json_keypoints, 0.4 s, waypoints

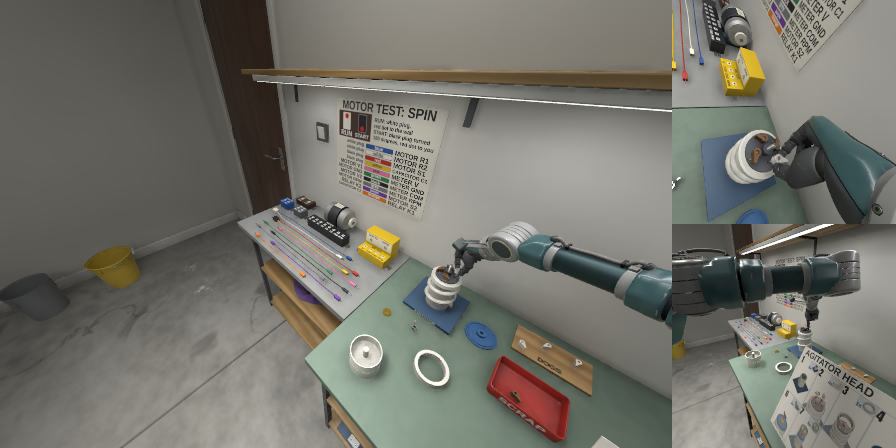R 626 -384 197, 0 -1 -100, 100 -3 0, 1, tips 15 35 124, 16 57 126, 7 45 66, -10 42 58, -22 41 53. Base. Head 0 35. Camera 142 -6 709, 82 0 -58, 0 -100 0
{"arm": {"points": [626.3, -382.6, 317.1, 615.3, -383.2, 197.1, 636.2, -383.9, 197.0], "thumb": [14.7, 35.0, 124.4], "index": [15.8, 57.1, 125.9], "middle": [6.7, 44.7, 65.7], "ring": [-10.0, 41.8, 58.0], "little": [-21.7, 41.1, 53.0]}, "base": [0.0, 0.0, 0.000], "head": [0.001, 0.611]}

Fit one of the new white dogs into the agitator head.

{"arm": {"points": [628.5, -382.9, 299.7, 617.6, -383.2, 179.7, 638.0, -384.1, 179.6], "thumb": [15.2, 43.7, 121.9], "index": [16.9, 48.3, 123.1], "middle": [6.6, 44.1, 66.2], "ring": [-10.0, 41.9, 57.7], "little": [-20.9, 40.4, 53.6]}}
